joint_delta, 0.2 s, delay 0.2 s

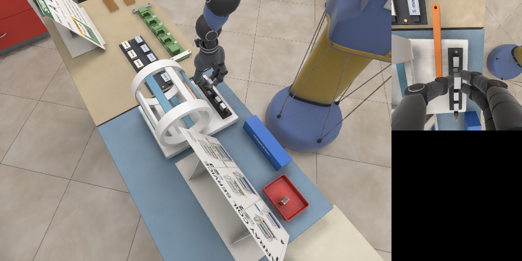R joints -18 122 3 112 -64 25 -14, 573 -622 116, -6 4 -100, -73 68 7, 9, tips 0 -16 176, 15 15 178, -15 17 178. Torso joints 613. Base. Camera 1131 -470 844, -41 -16 -90, -34 94 -1

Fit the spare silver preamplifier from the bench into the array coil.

R490494500502509488503491t500508497i500493497m500493498 B500500500
